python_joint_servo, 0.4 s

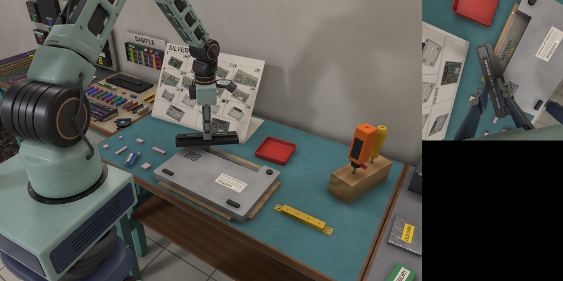R joints -8 47 -13 99 16 35 42, 543 -14 95, 1 0 -100, -83 -55 -1, 23. Torso joints 444. Base. Camera -277 -503 709, 72 41 -56, 49 -87 -2
arm.servo_j([-0.141, 0.821, -0.225, 1.729, 0.286, 0.616, 0.736])
arm.gripper.move(0.023)
torso.move(0.444)
base.move(0.000, 0.000, 0.000)

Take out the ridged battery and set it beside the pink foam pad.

arm.servo_j([-0.177, 0.809, -0.161, 1.733, 0.202, 0.607, 0.586])
arm.gripper.move(0.000)
